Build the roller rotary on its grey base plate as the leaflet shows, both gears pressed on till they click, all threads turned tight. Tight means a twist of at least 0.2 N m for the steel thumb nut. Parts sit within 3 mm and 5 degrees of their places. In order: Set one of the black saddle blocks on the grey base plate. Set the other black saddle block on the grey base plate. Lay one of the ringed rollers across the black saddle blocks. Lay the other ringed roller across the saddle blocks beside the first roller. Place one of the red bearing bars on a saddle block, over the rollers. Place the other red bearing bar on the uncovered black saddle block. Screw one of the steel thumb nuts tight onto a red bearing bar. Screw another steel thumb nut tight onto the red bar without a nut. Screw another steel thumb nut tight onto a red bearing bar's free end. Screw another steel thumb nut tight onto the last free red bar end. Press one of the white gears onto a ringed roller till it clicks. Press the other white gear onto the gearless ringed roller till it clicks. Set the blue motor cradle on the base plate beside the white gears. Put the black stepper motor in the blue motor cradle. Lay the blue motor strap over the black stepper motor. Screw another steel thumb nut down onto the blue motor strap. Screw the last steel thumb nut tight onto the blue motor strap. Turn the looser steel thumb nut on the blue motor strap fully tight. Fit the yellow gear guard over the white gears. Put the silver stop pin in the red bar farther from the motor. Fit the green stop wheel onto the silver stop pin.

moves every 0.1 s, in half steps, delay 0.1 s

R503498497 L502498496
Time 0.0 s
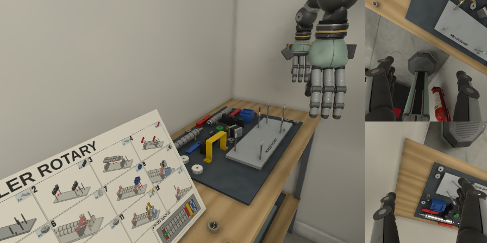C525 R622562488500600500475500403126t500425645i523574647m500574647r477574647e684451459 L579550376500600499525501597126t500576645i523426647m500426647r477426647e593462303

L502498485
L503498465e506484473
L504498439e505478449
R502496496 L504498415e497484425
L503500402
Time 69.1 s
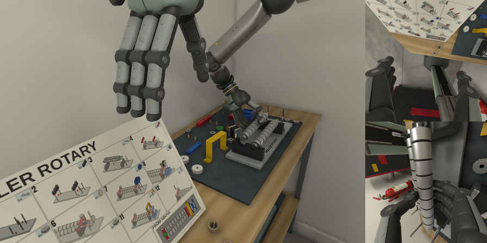C525 R563593436552575459441567546024t500479644i523520646m500520647r477520646e574487438 L496519319500600500555500583126t500576645i523426647m500426647r477426647e496428247

R505498498
R505502498497502501500
R504506497
R503506499497502501500t500520492m500487495r500488496
R503504499
R503502499
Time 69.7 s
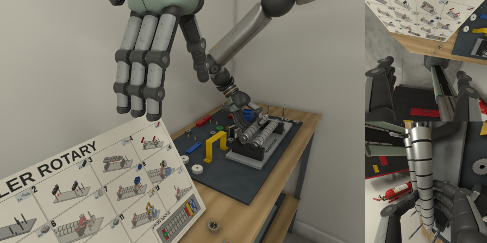C525 R563595437551574457442567546024t500479644i523520646m500520647r477520646e573490437 L496519319500600500555500583126t500576645i523426647m500426647r477426647e496428247

R504504497
R504506497
R504506497t500521492i500487495m500486495r500487496
R504508497
R505508498
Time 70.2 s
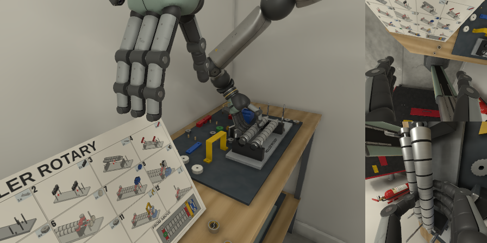C525 R563598436551574457442567546024t500479644i523520646m500520646r477520646e573492435 L496519318500600500555500583126t500576645i523426647m500426647r477426647e496428247

hold
hold
R504500497t500516494i500491497m500490497r500491497
Rt500505498i500497499m500496499r500497499
Rt500499500i500501500m500501500r500501500
hold
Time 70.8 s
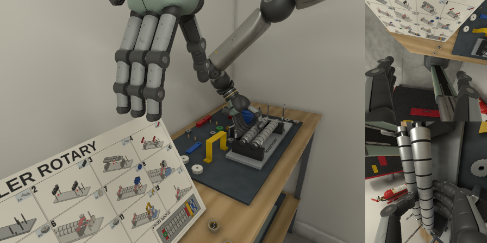C525 R563599436551574457442567546026t500477644i523521646m500520647r477520646e572493434 L496519318500600500555500583126t500576645i523426647m500426647r477426647e496428247

Ri500501500m500501500r500501500
Rt500500499i500501500m500501500r500501500
Rt500498500i500503500m500503500r500503500
Rt500496500i500504500m500504500r500504500
Rt500496500
Rt500498500m500503500r500503500
R503494499i500502500
R502482501
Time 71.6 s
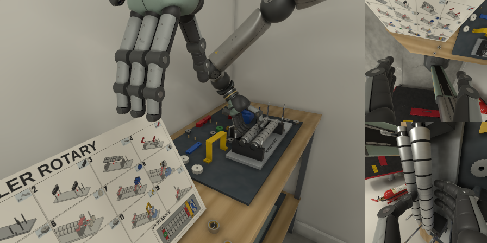C525 R563599436551574457442567546035t500472644i523525646m500525647r477525647e572493434 L496519318500600500555500583126t500576645i523426647m500426647r477426647e496428247

R498464503t500499500
R493444508
R493432512e497442514
R496442520500496504500e496444516
R502466526499492506500e497466505
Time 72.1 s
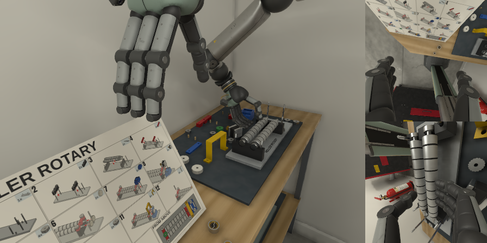C525 R561587439551574457441567546037t500472644i523527647m500526647r477526647e573481439 L496519318500600500555500583126t500576645i523426647m500426647r477426647e496428247

R503486515499494506500
R503494504
hold
hold
Rt500500501i500501500m500501500r500501500
